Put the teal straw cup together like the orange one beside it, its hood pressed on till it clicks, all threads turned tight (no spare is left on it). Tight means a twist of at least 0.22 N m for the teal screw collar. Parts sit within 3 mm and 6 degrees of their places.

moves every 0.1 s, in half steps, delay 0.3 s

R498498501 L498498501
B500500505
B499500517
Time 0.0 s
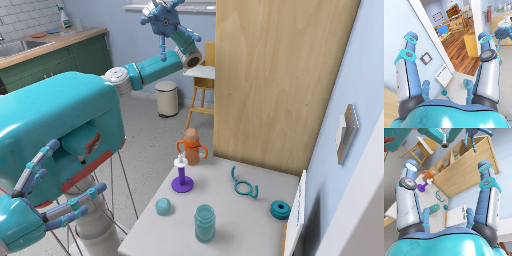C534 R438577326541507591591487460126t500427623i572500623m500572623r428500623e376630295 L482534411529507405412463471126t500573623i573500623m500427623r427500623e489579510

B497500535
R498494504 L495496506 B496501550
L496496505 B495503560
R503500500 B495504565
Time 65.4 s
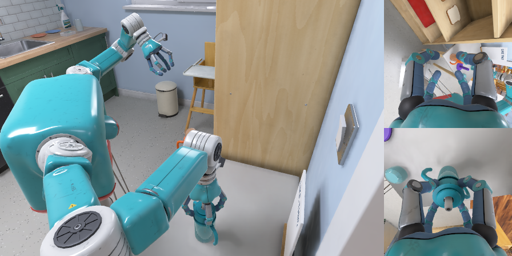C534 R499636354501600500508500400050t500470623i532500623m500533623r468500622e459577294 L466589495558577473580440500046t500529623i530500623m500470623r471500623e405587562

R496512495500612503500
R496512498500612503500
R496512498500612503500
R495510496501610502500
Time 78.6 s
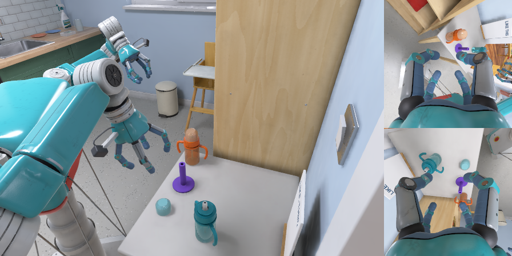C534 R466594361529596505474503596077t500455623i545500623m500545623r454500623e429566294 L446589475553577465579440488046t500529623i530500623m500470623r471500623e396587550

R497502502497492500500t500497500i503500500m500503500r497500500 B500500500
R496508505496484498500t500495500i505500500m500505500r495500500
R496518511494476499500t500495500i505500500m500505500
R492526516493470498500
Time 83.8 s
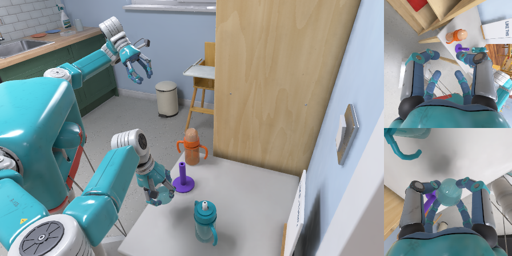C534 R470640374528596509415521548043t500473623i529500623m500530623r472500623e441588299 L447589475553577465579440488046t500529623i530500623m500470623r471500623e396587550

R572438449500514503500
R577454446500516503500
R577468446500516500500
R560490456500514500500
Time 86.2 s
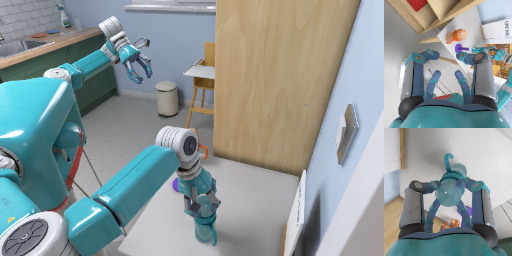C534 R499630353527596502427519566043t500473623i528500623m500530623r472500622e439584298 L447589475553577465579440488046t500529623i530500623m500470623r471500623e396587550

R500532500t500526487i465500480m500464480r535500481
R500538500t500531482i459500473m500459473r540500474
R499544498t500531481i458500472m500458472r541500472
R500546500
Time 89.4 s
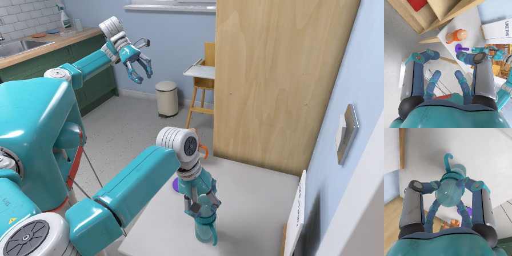C534 R499630353526596502427519566042t500473622i528500622m500529622r472500622e439584298 L447589475553577465579440488046t500529623i530500623m500470623r471500623e396587550

Rt500528484i461500475m500460475r538500476
R497500500t500514494i480500492m500480492r519500492
R497502500500502500500t500499500i500500501m500500501r500500501
Rt500498500i501500500m500501500r499500500
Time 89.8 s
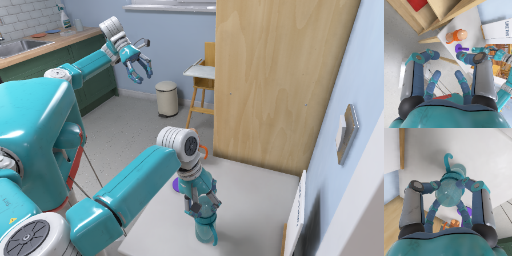C534 R499630353526596502427519566042t500473622i528500622m500529622r472500622e439584298 L447589475553577465579440488046t500529623i530500623m500470623r471500623e396587550

R497502500501502502500t500497500i502500500m500502500r498500500
R497488500t500497500i503500500m500503500r497500500
R497466500t500490500i510500500m500510500r490500500
R497440500t500487500i513500500m500512500r487500500
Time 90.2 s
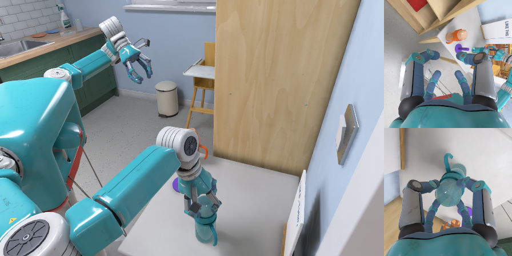C534 R499630353526596502428519567047t500471622i530500623m500531623r470500623e439584298 L447589475553577465579440488046t500529623i530500623m500470623r471500623e396587550

R493422500t500490500r489500500
R482416499t500494500
R465418496499500498500t500498501
R446432495
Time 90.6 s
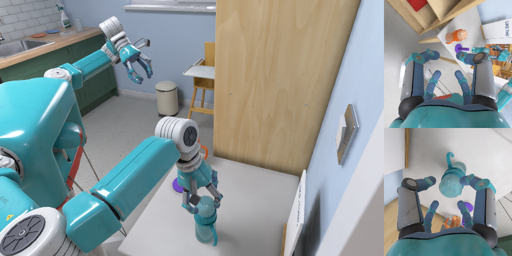C534 R499622353526597502428518567067t500460622i539500623m500540623r460500623e439582298 L447589475553577465579440488046t500529623i530500623m500470623r471500623e396587550

R434450494500498500500
R439470495
R452486496498498501500r500500501
R470494497
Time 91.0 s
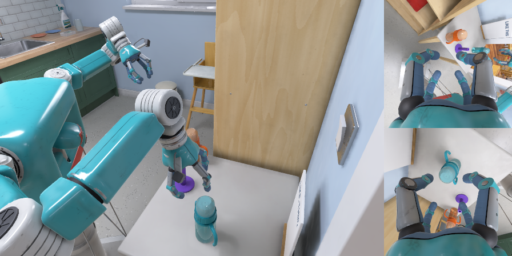C534 R490606353527596502428519567074t500456623i544500623m500544623r456500623e436575297 L447589475553577465579440488046t500529623i530500623m500470623r471500623e396587550

R487496499
hold
hold
hold
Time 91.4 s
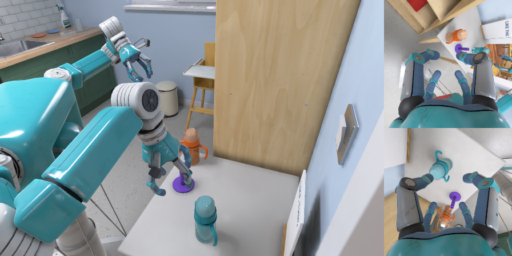C534 R481603352526596502427519566074t500456623i544500623m500544623r456500623e431573293 L447589475553577465579440488046t500529623i530500623m500470623r471500623e396587550

hold
hold
hold
hold
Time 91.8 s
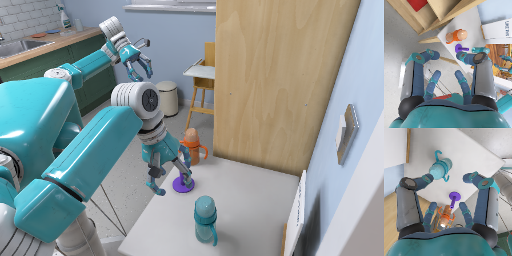C534 R482603352526597502427519566074t500456623i544500623m500544623r456500623e431573293 L447589475553577465579440488046t500529623i530500623m500470623r471500623e396587550

hold
hold
hold
hold
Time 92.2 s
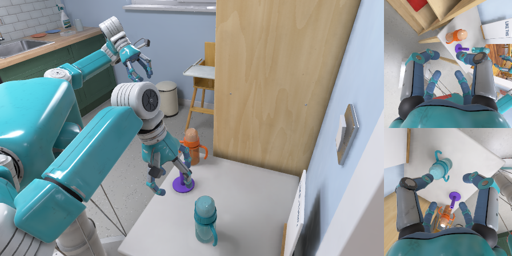C534 R482603352526597502427519566074t500456623i544500623m500544623r456500623e431573293 L447589475553577465579440488046t500529623i530500623m500470623r471500623e396587550

hold
hold
hold
hold
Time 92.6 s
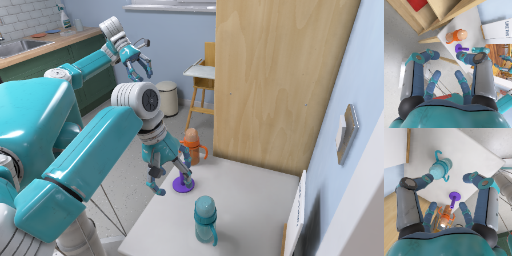C534 R482603352526597502427519566074t500456623i544500623m500544623r456500623e431573293 L447589475553577465579440488046t500529623i530500623m500470623r471500623e396587550

hold
hold
hold
hold
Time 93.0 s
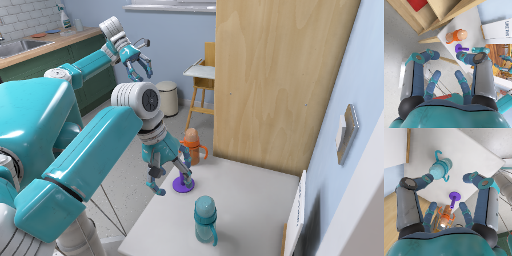C534 R482603352526597502427519566074t500456623i544500623m500544623r456500623e431573293 L447589475553577465579440488046t500529623i530500623m500470623r471500623e396587550

done
